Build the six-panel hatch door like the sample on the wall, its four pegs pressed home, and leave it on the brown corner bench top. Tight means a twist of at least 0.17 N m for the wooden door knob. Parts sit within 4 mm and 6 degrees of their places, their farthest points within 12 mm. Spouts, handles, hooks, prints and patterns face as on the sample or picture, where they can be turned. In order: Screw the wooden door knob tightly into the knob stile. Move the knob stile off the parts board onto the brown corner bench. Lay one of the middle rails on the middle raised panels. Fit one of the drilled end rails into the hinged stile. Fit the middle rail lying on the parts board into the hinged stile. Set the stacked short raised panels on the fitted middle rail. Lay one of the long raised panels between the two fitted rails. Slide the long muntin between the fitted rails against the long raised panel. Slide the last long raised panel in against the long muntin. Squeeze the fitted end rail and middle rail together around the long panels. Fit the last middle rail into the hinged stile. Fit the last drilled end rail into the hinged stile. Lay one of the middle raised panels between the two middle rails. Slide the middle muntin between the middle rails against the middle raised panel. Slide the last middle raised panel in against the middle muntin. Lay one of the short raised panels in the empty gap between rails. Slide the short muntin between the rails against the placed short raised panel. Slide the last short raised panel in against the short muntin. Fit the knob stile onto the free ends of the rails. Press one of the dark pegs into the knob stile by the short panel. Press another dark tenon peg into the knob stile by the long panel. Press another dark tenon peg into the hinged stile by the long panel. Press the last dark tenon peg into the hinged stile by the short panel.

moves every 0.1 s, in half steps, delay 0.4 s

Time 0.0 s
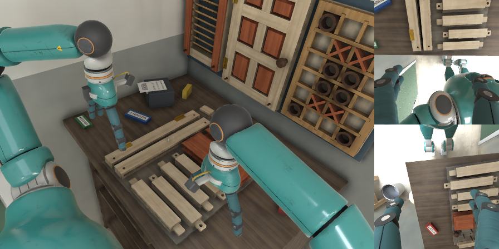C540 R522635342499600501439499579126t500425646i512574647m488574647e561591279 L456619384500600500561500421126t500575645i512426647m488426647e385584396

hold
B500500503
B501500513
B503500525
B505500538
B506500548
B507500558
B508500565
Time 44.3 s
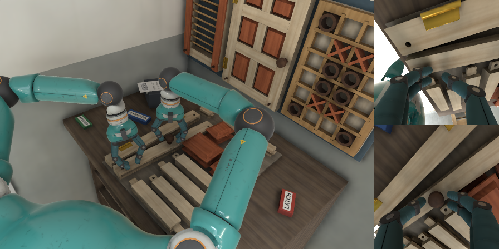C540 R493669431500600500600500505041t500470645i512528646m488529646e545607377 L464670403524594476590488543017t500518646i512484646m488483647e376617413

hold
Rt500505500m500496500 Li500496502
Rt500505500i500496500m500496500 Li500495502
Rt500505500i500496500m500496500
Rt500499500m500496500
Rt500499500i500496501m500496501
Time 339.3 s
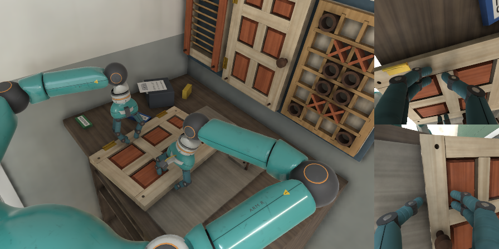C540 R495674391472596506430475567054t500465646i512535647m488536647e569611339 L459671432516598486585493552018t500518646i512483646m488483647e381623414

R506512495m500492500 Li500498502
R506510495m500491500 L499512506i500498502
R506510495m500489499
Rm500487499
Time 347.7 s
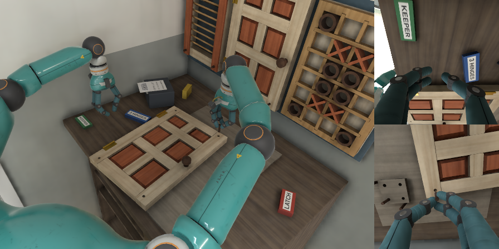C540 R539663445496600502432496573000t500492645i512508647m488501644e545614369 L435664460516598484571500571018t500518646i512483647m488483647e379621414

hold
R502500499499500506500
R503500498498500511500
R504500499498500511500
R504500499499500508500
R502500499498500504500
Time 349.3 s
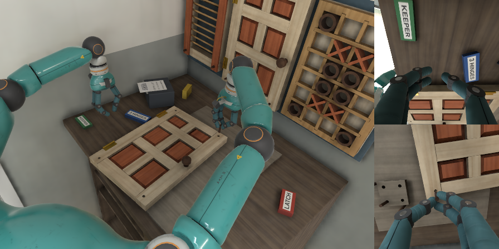C540 R539663444488599501433491573000t500492645i512508647m488501644e545615369 L435664460516597484571500571018t500518646i512483647m488483647e379621414

R502510499
R500508500
R500508500i500488495
R500508500
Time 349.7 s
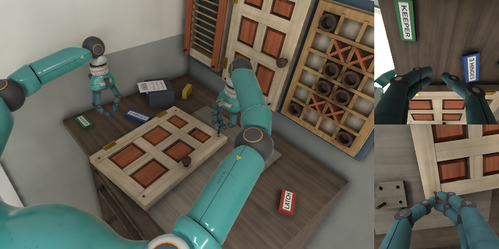C540 R539665444488599500433492574000t500492645i512508647m488501644e545617370 L435664460516597484571500571018t500518646i512483647m488483647e379621414

R500510500
R500510500
R500510500
R500512500
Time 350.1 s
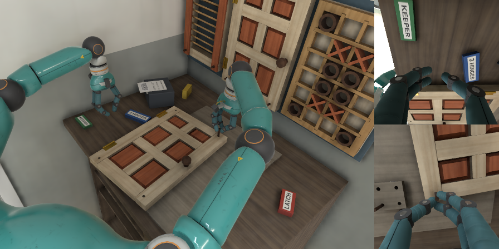C540 R539667444488599500433492574000t500492645i512508647m488501644e546618369 L435664460516597484571500571018t500518646i512483647m488483647e379621414

R500510500
hold
hold
hold
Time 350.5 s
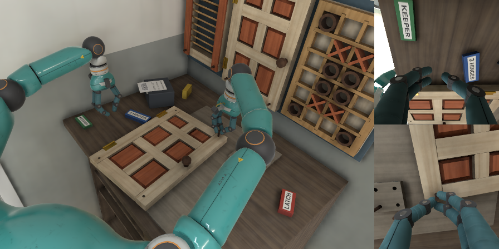C540 R539670444488599500433492574000t500492645i512508647m488501644e547619369 L435664460516597484571500571018t500518646i512483647m488483647e379621414

Rt500504498i500494497m500498499
Rt500500499i500499500m500499500
Rt500498500i500502500m500502500
Rt500497500i500503500m500503500
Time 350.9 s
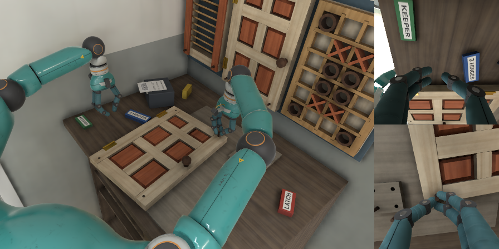C540 R539671444488599500433491574000t500492645i512508647m488501644e547619369 L435664460516597484571500571018t500518646i512483647m488483647e379621414

Rt500497500i500504499m500505500
Rt500494500i500506499m500509501
Ri500504500m500510502
Rt500497501i500503500
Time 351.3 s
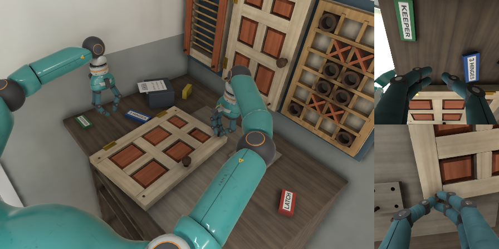C540 R539671444488599500433491574000t500491645i512509648m488501645e547619369 L435664460516597484571500571018t500518646i512483647m488483647e379621414

Rt500499501m500505501
Rm500503501
R498490501
R497474502499500498500
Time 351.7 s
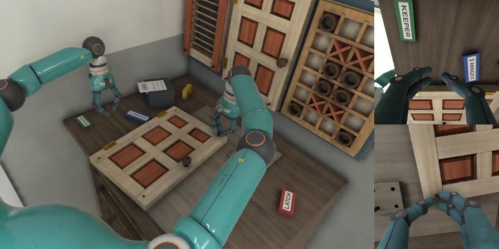C540 R539671444488599500433491574009t500486645i512514647m488509645e547619369 L435664460516597484571500571018t500518646i512483647m488483647e379621414

R489472506500500493500t500499500
R479486508500500483500
R480500510500500480500
R488508507500500487500
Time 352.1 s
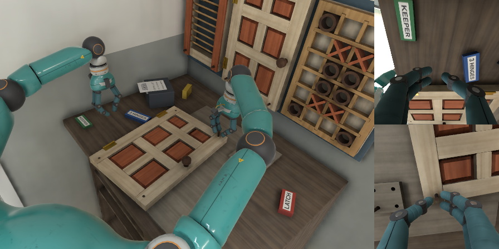C540 R539670444488599500433492574013t500484646i512515647m488514647e547619369 L435664460516597484571500571018t500518646i512483647m488483647e379621414

R494512502499500496500e494496502
R499518498
R500524500497500500500
R502532499
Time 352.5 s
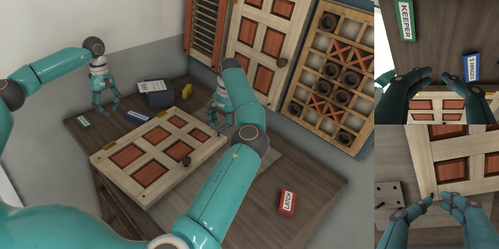C540 R536667446498600500432499574014t500484646i512515647m488514647e542616371 L435664460516597484571500571018t500518646i512483647m488483647e379621414

R500536500t500499501
R500534500 L501502502
R500530500t500496503
hold
